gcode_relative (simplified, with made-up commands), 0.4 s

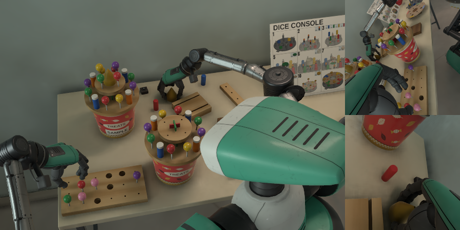R 718 -264 18, -1 -1 -100, 71 71 -1, 35, tips 15 22 124, 24 71 125, 6 72 126, -10 40 64, -21 39 57. L 481 294 246, 0 0 -100, 1 100 0, 32, tips 15 -23 124, 24 -71 125, 6 -71 125, -10 -40 66, -22 -39 59. Base. Camera -137 486 1126, 51 -45 -73, -66 -75 0

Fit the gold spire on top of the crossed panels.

T1 G91 G1 X-18.6 Y20.3 Z45.7 A6.3 B2.3 C0.1 S19.8
T1 M100 (thumb) -0.9 -5.1 2.5
T1 M100 (index) 0.2 0.3 0.9
T1 M100 (middle) -0.3 0.8 0.4
T1 M100 (ring) 0.1 -0.1 -4.4
T1 M100 (little) 0.2 0.6 -1.6
T2 G91 G1 X0.0 Y0.0 Z0.0 A0.0 B0.0 C0.0 S32.2
